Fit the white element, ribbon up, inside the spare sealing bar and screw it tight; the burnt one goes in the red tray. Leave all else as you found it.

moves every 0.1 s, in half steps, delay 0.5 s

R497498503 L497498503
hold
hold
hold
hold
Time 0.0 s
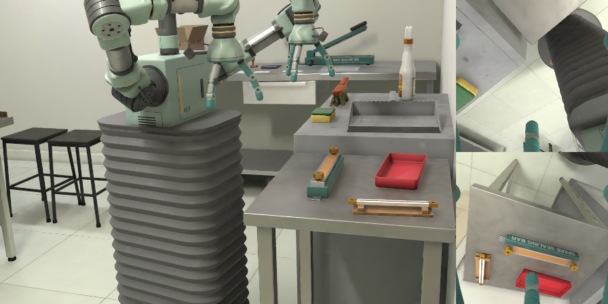C515 R498557601500600500550500587142t500418647i571541647m429541647e431501578 L557554674500600500450500413142t500582647i571459647m429459647e563512742

hold
R500496503
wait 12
B501498505
B505492517
B510484533
B516476548
B520471559
B522467567
B523466570
B522467568
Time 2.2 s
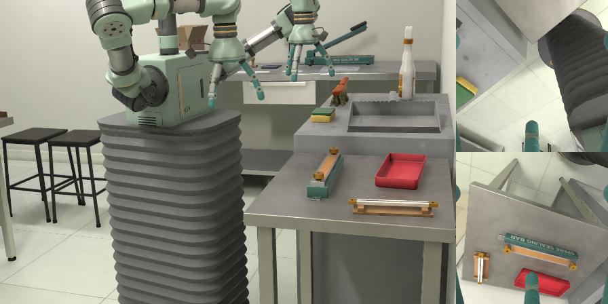C515 R501557602500600500547500588142t500418647i571541647m429541647e438501573 L557554676500600500453500412142t500582647i571459647m429459647e561512744

L496496507 B520471562
B517476552
B512482538
B507490521
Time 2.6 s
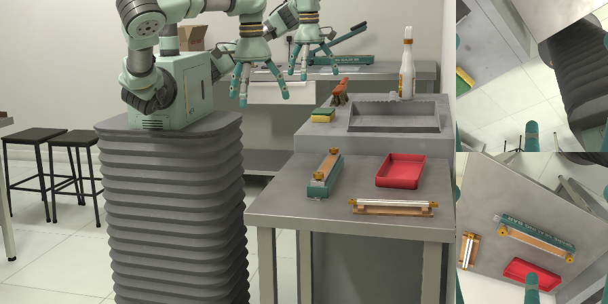C515 R520557596500600500530500595142t500418647i571541647m429541647e464501558 L563555680500600500470500405142t500582647i571459647m429459647e553512749

hold
hold
hold
hold
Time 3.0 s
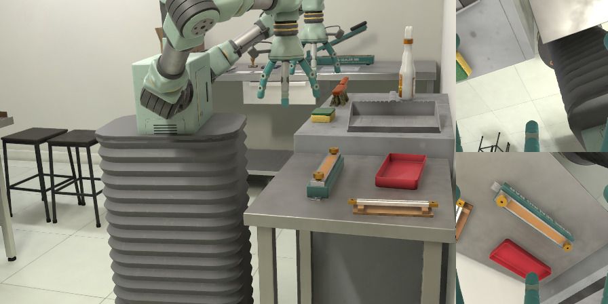C515 R539557596500600500513500599142t500418647i571541647m429541647e488501549 L566554686500600500487500401142t500582647i571459647m429459647e545512752

hold
hold
hold
hold
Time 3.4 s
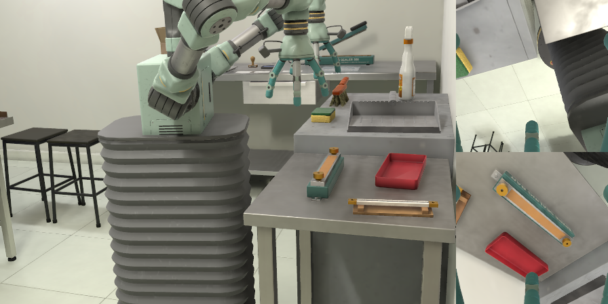C515 R541557597500600500511500599142t500418647i571541647m429541647e489501549 L566554688500600500489500401142t500582647i571459647m429459647e545512753

hold
hold
R497498500
R499498496500502500500
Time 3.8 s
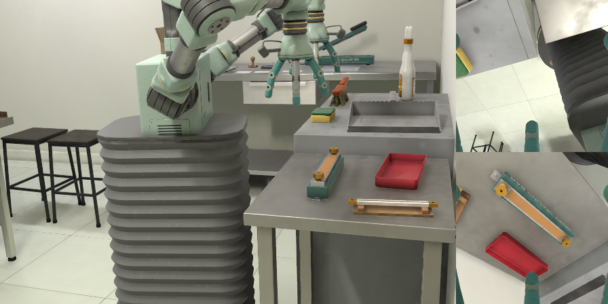C515 R541557597500600500511500599142t500418647i571541647m429541647e490501549 L567555687500600500489500401142t500582647i571459647m429459647e545512752

R497496489499504499500
R495492483499506499500
R492490474499510496500
R489488466499512496500e472498491
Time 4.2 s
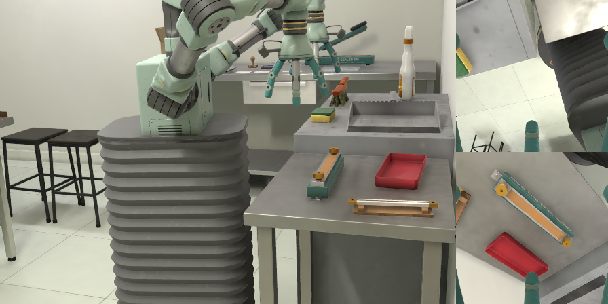C515 R541557597500600500511500599142t500418647i571541647m429541647e490501549 L566554687500600500489500401142t500582647i571459647m429459647e545512752

R488488459499514496500e463496488
R485486450499516496500e456496487
R482486445500520494500e452500482 L499498501
R480488439499522493500e447504479
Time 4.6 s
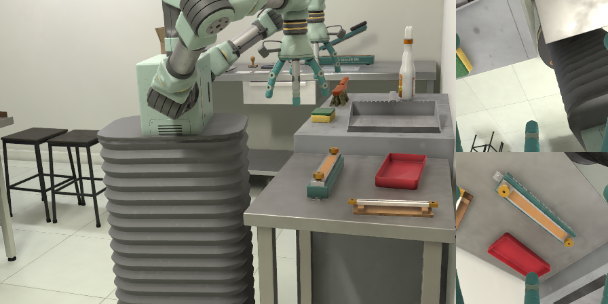C515 R541557595500600500513500599142t500418647i571541647m429541647e488501548 L567554687500600500489500401142t500582647i571459647m429459647e545512752

R475488435502524493500e442508478
R471490430502524493500e438514476
R466492427504526493500e434518475
R463496425504528493500e431524472
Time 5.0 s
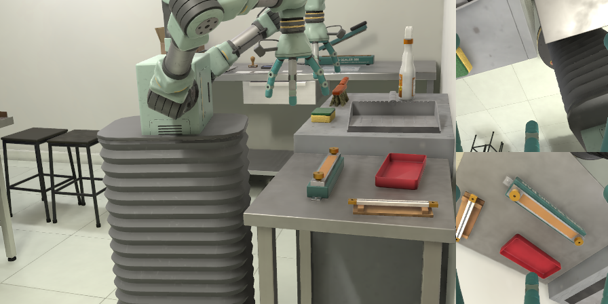C515 R539555588503600499521500598142t500418647i571541647m429541647e481501545 L566554687500600500489500401142t500582647i571459647m429459647e545512752

R460502424507528493500e431530472
R459508426509528494500e433538471
R457514430509526494500e433544471
R456520434511526495500e438552471
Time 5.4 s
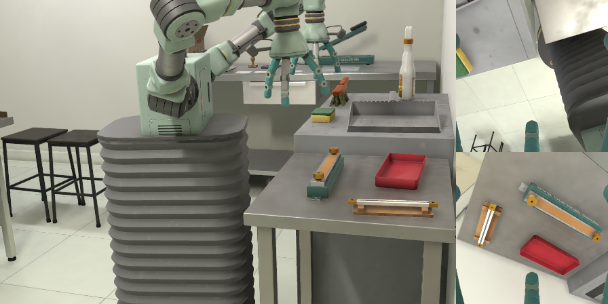C515 R536554577507600500534498594142t500418647i571541647m429541647e470503541 L567555687500600500489500401142t500582647i571459647m429459647e545512752

R457528439514524495500e440560469
R458536446517522497500e445568470
R464542454517520497500e455572471
R469548463520518497500e466576474
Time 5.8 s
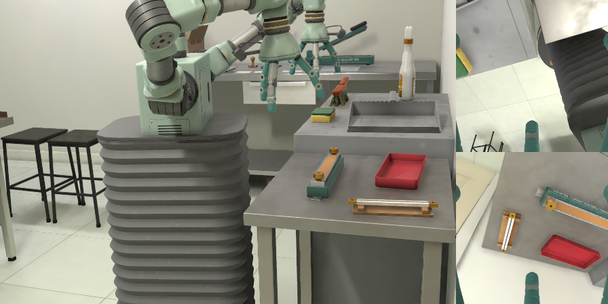C515 R530554565510599503548493588142t500418647i571541647m429541647e458509536 L566554687500600500489500401142t500582647i571459647m429459647e545512752

R476554473521514499500
R485558481521510499500
R493560493520506500500e497582477
R501560504520502500500e510584479
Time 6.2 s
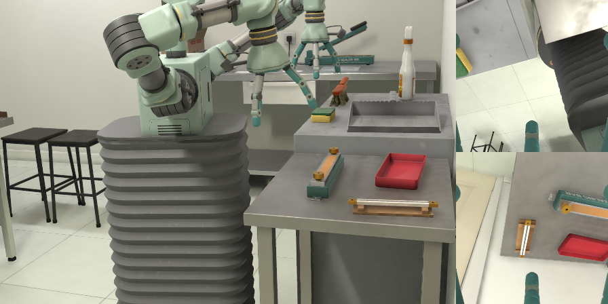C515 R523560554514598511560483579142t500418647i571541647m429541647e448520531 L566554687500600500489500401142t500582647i571459647m429459647e545512752

R508560514518500502500e523582481
R515556524517496503500e536580482
R522552534514492503500e547578482
R529548541511488503500e558572488
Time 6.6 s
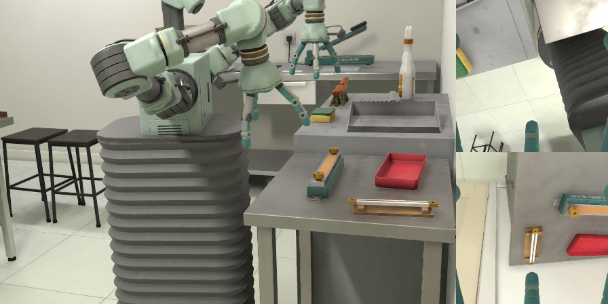C515 R520568550517597520564474572142t500418647i571541647m429541647e444534527 L566554687500600500489500401142t500582647i571459647m429459647e545512752

R535542547510486502500e567564491
R537536550508484503500e575556494
R539528554506482503500e576542498 Le501498496
R540522556500480503500e582530501
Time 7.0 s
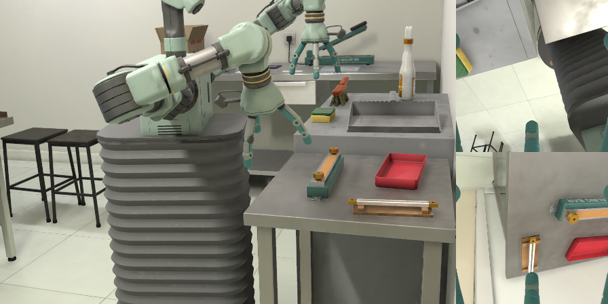C515 R522578552516594530564467569142t500418647i571541647m429541647e447546524 L566554687500600500489500401142t500582647i571459647m429459647e545512752

R540514556497480503500e585516504 Le501498496
R542506557491478503500e589504508 Le500498494
R539502554489480503500e583492511 Le499500496
R535498550487480501500e580486514
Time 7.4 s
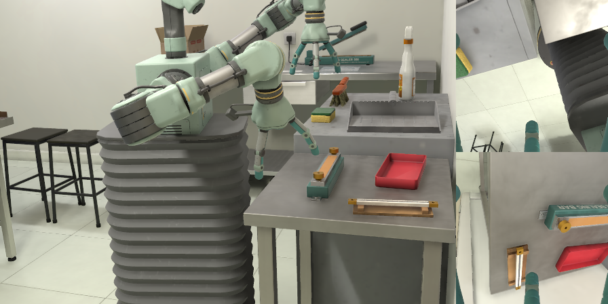C515 R528585559512592537559464572142t500418647i571541647m429541647e457555523 L567554687500600500489500401142t500582647i571459647m429459647e545512752

R530492546484482501500e575476514 Le501498496
R528488540484484501500e569470517
R526486536482484501500e565462518 Le504508496
R522484531480486500500e556460518
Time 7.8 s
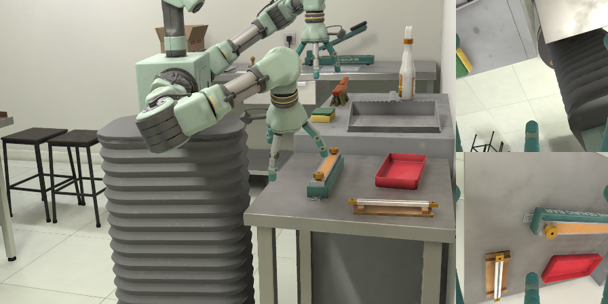C515 R535588569505593535551467580142t500418647i571541647m429541647e470557524 L566555687500600500489500401142t500582647i571459647m429459647e545511752

R519484526480488500500e553456521
R518482521480490500500e548456520
R515480516480490500500e542454520
R513480513480492500500e536454520
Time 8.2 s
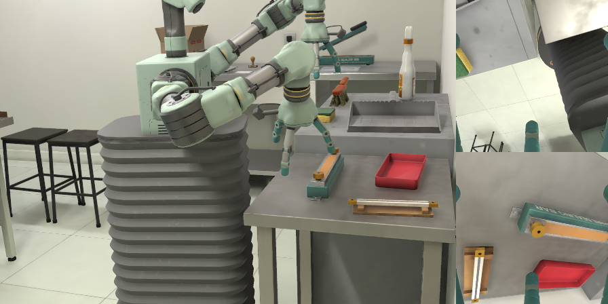C515 R540587575501596528543474587142t500418647i571541647m429541647e481552526 L566554687500600500489500401142t500582647i571459647m429459647e545511752

R510480510482494498500e529456519
R508480509482496498500e525460517
R507482504484496498500e522462517
R506484503484496498500e520470514
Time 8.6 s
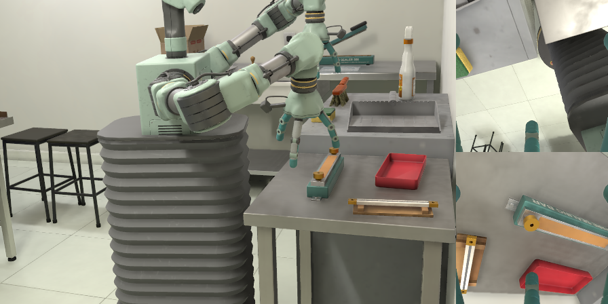C515 R543585578500598519538483591142t500418647i571541647m429541647e488545529 L567554687500600500489500401142t500582647i571459647m429459647e545512752

R504486501487498498500e515472513
R501488501490498498500e510476510
R500488503
R500490503494498500500
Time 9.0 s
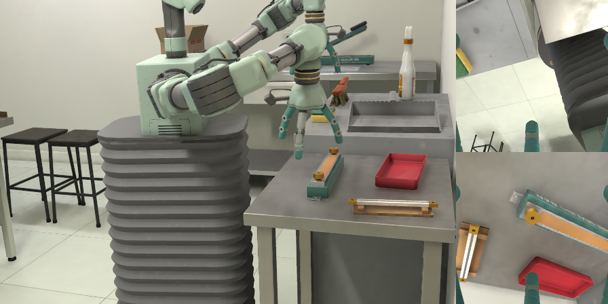C515 R545582579499600507534493594142t500418647i571541647m429541647e492539531 L566554687500600500489500401142t500582647i571459647m429459647e545512752

R499494501497500500500
hold
hold
hold
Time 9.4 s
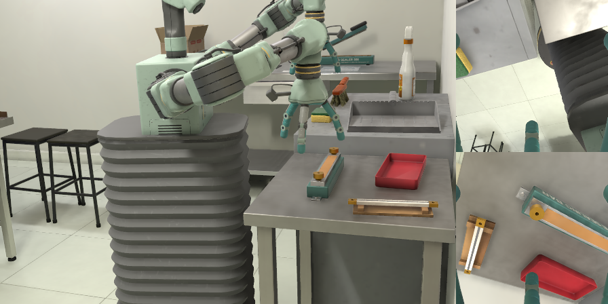C515 R546581578500600501533499594142t500418647i571541647m429541647e493535533 L567555687500600500489500401142t500582647i571459647m429459647e545512752

hold
R496494504
hold
hold
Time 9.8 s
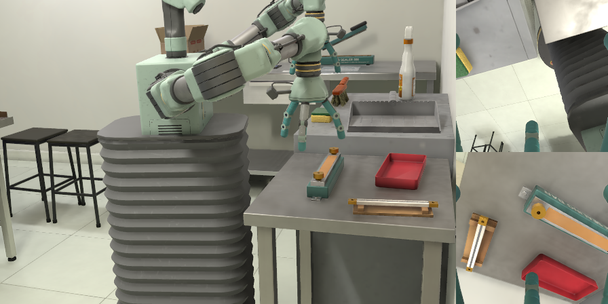C515 R546580578500600500533500594142t500418647i571541647m429541647e494534533 L566554687500600500489500401142t500582647i571459647m429459647e545512752

hold
R499498504t500502500i499499500m501499500 L497502497500506500500t500498500i498501500m502501500
Rt500510500i492495500m508495500 L499508490500512500500t500490500i491505500m509505500
R500502506500502500500t500512500i490494500m510494500 L500520477500524500500t500488500i490506500m510506500
R503504506500504500500t500510500i491495500m509495500 L502530467500536500500t500489500i490506500m510506500
R504508507500508500500t500507499i491495499m509495499 L503542455500550500500t500493500i491505500m509505500
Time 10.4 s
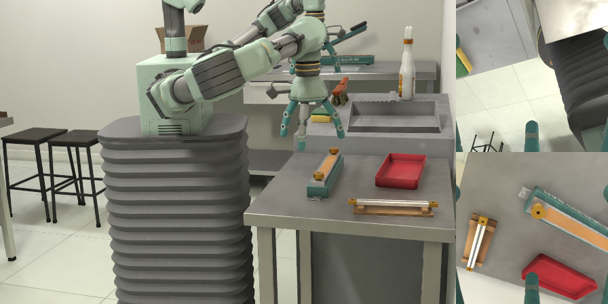C515 R546580578500600500533500594142t500418647i571541647m429541647e494534533 L566554687500600500489500401142t500582647i571459647m429459647e545512752

R506512509500508500500t500506500i491495500m509495500 L505550445500560500500t500494500i490506500m510506500
R507514510500510500500t500505500i491495500m509495500 L505554439500566500500t500495500i490506500m510506500
R510518513500512500500t500506500i490494500m510494500 L505556436499568499500t500494500i490506500m510505500
R511520514500514500500t500507500i490494500m510494500 L505556436499568499500t500493500i490506500m510506500
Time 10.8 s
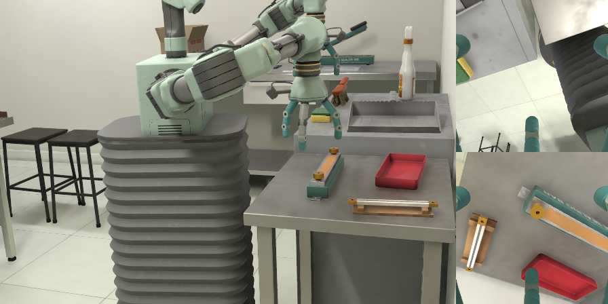C515 R546580579500600500534500594124t500430647i561535647m439535647e494534533 L567557684500600500478500402124t500570647i561465647m439465647e546513750

R513524516500516500500t500508500i490494500m510494500 L505556436497568500500t500492500i490506500m510506500
R511528514500514500500t500508500i490494498m510494498 L505556436499568501500t500492500i490506497m510506497
R510530513499514499500t500508500i490494494m510494494 L505556436500568500500t500492499i490506492m510506492
R508530511499512499500t500508500i490494490m510494490 L505556436500570500500t500491500i490506489m510506489
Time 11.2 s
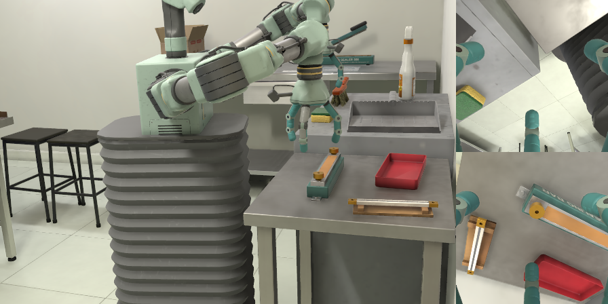C515 R548583580500600500540500592100t500438647i548528647m452528647e496535534 L568567673500600501443501418098t500562647i548473647m452472647e551516742

R507528510500510500500t500508500i489494488m511494488 L505556436499570499500t500491500i489506489m511506489
R506528509500506500500t500512494i490495491m510495491 L505556436499568499500t500488494i491505493m509505493
R504526507500504500500t500512491i496498496m504498496 L504558438499568499500t500488489i497502496m503502496
R503524506500504500500t500512488i497499498m503499498 L505558436500568500500t500488487i498501499m502501499
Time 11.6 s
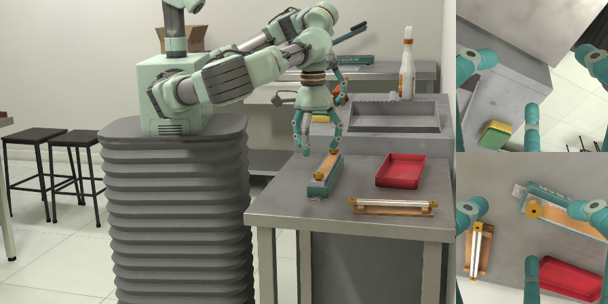C515 R550588582500600500546500589077t500447647i537521645m463521645e499537535 L569575664500600500419500441075t500553647i536479644m464479644e554521733

R501518504t500512491i498499500m502499500 L505556439500568500500t500489492
R500516503500504500500t500506499i496498498m504498498 L504552443500562500500t500496501i495502498m505503498
R499512504t500495504i499499500m501499500 L504546449499554499500t500505505i499501500m501501500
R499508504t500497500 L502536462499542499500t500502500
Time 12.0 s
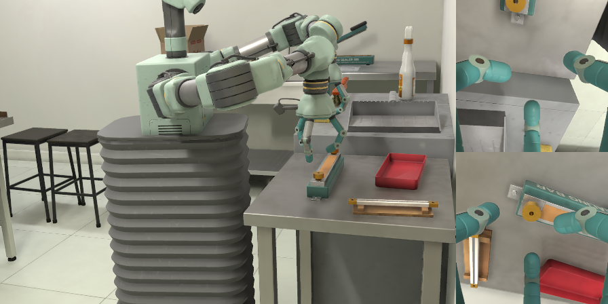C515 R551593583500600500550500587050t500461642i526515633m474515633e500540535 L570584653500600500403500475048t500538641i525486633m475485633e557525723

Rt500502496 L500524475499530499500t500498496
R499500504t500505495 L500512489t500495495
Rt500504498 L499504496t500496497
Rt500501499i498499499m502499499
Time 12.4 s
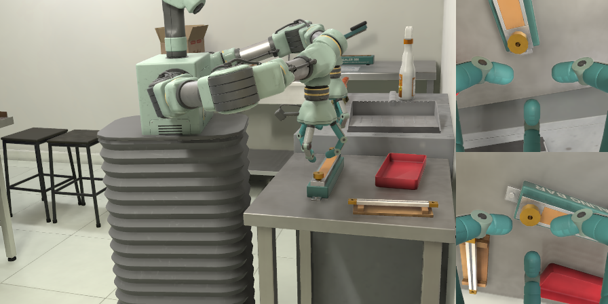C515 R552596583500600500552500585042t500467638i523514632m477514632e501542535 L571594643500600501401500513041t500533638i523487632m477487632e558530713

Rt500502500i501500500m499500500
Lt500499500
Rt500501500i501501500m499501500
hold
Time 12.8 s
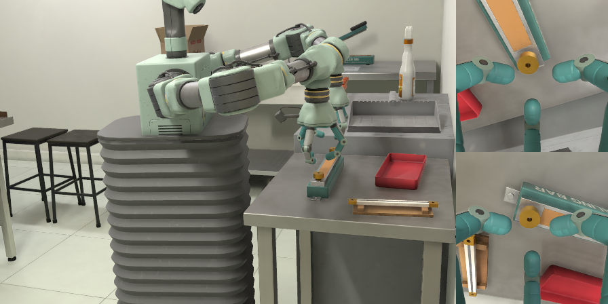C515 R552597583500600500552500585040t500471633i524514632m476514632e501542535 L571597640500600500403500523040t500529633i524487633m476487633e558532709

hold
L496496504
hold
L497494506
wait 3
R499500501499506499500 L497502503500506500500
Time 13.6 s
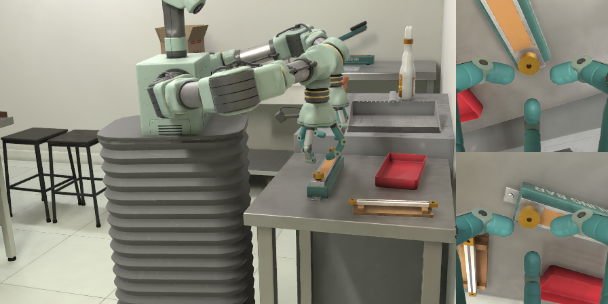C515 R552597583500600500552500585039t500472633i524514632m476514632e501542535 L571597640500600500403500523039t500527632i524487633m476487633e558532709

R499504501499512499500 L499506501500512500500
R499512501500526500500 L499514501499524501500
R499518499500538500500 L499522499499534501500e506524492
R500526497500550500500 L501530499500542500500
R500530497500556500500 L501536499500546500500
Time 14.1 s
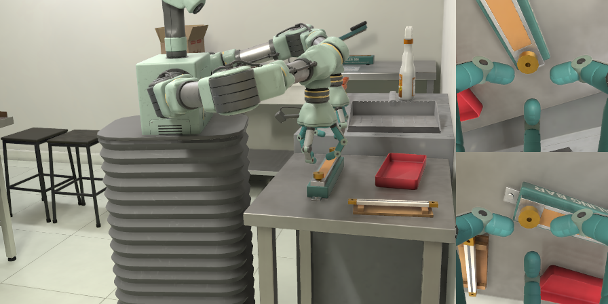C515 R552597583500600500553500585039t500472633i524514632m476514632e501542535 L571596640500600500403500523039t500527632i524487633m476487633e558531710

R500534500500550500500 L500536500500542500500
R499534501500542500500 L499534501500536500500
R499530501499532499500 L499528501500528500500
R497524503499524499500 L497522503500522500500
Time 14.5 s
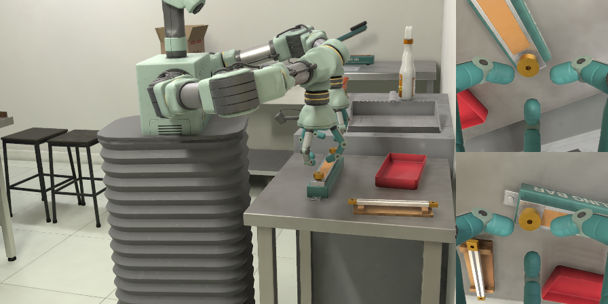C515 R552600583500600500567500574039t500472633i524514632m476514632e501544535 L572600640500600500408500538039t500527632i524487633m476487633e559534709

R497514503 L497514503
R497506503500508500500
hold
hold
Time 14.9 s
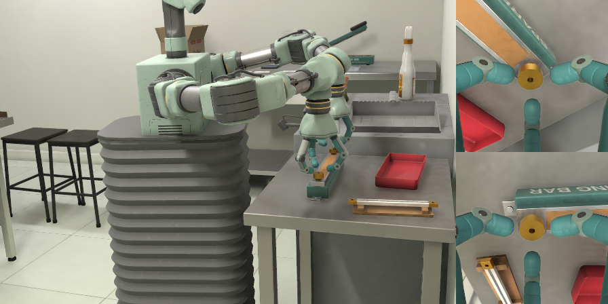C515 R552605582500600500582500557039t500472633i524514632m476514632e501548534 L572605640500600500417500556039t500527632i524487633m476487633e559537709

hold
R499496501500498500500t500504500i497498500m503498500 L499498501t500496500i496502500m504502500
Rt500505500i496498500m504498500 L499496501499498499500t500495500
R499496501500496500500i496498500m504498500 Li495502500m505502500
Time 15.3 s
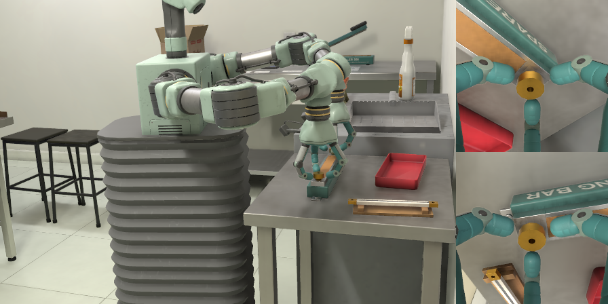C515 R552608582500600500587500550039t500472633i524514632m476514632e502550534 L572608640500600500421500562039t500527632i524487633m476487633e559538709

Rt500503500i496498500m504498500 L499496501499496499500t500497500i495502500m505502500
R497498503500496500500t500503500i496497500m504497500 L499498501500496500500t500497500i496502500m504503500
R497498503500496500500 L499498501500496500500t500497500i496503500m504503500
R497498503500492500500t500503500i496497500m504497500 L497498503500492500500t500497500i500501500m504503500
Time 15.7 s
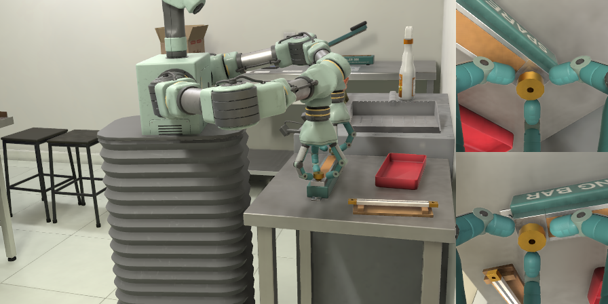C515 R552607582500600500587500550034t500475633i522513632m478513632e501550534 L572608640500600500421500562033t500524632i521488633m479488633e559538708

R497496503500488500500t500503500i501500500m504498500 L497498503500488500500t500496500m500500499
R497496503500480500500t500499500i500499500m501500500 L497498503500480500500t500497498i493503496m506503496
R497498503500472500500t500507495i489494493m510494493 L497498503500472500500t500491494i484508489m514508489
R497498503500458500500t500513490i481489485m518490485 L497498503500458500500t500487490i478512483m520512483
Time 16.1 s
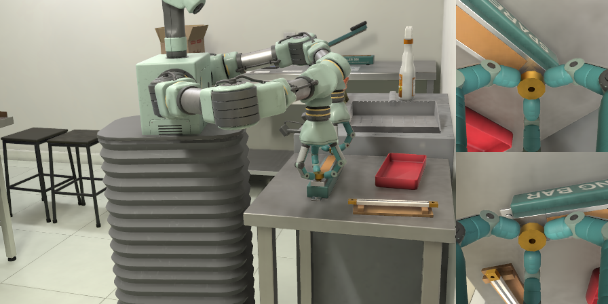C515 R552608582500600500585500552025t500479633i518510632m482510632e501550534 L572607639500600500420500560024t500520633i517490633m483490633e559538708

R497496503499446499500t500514490i481489484m519489484e503486503 L497496503500446500500m520512484
R497496503499426499500t500513492i482489486 L497496503500426500500t500487491
R497494503499408499500i481489485 L497496503500408500500m520512484
R497496503500388500500i480489485m519489485 L497496503499388499500t500486490i478511483m521512483e504522499
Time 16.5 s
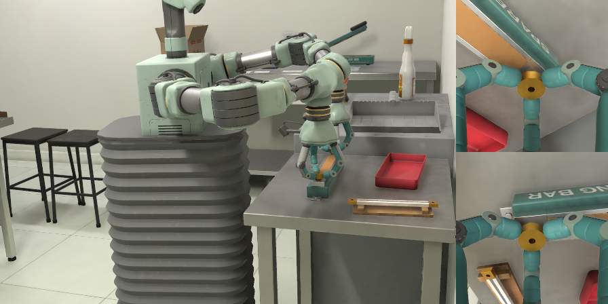C515 R552607582500600500580500559023t500480632i517510632m483509633e501550534 L572608640500600500415500552021t500518632i517491632m484490632e559539708

R497496503500370500500t500515490i478487482m522488482 L497496503499372499500m521513483
R497496503500360500500t500516489i478487481m522488481 L497496503500362500500i478512482m522513482
R497496503500354500500t500518488i476486478m524486478 L497496503500356500500t500484488i475513479m524514479
R496496501500352500500t500518487i474486477m524486477 L497496503500354500500t500482486i474514476m526515476e503526497
